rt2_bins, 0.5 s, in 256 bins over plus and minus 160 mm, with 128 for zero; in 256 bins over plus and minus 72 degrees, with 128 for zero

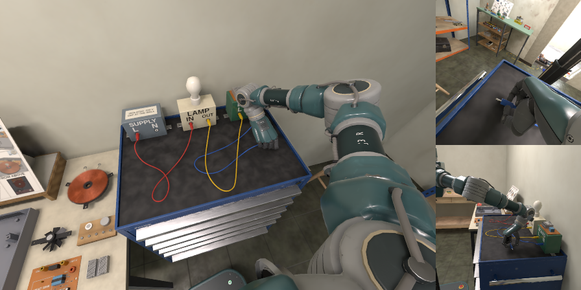R 458 -418 978, -2 -27 -96, -100 6 1, 2, tips 18 34 106, 19 57 108, 7 45 65, -10 42 58, -21 41 53. Base. Head -25 52. Camera 123 -37 1563, 56 -26 -79, -42 -91 0

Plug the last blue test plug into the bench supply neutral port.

0 161 203 160 128 118 157 255 128 129 128 128 127 128 128 128 127 128 128 127 128 128 127 128 128 128 128 128
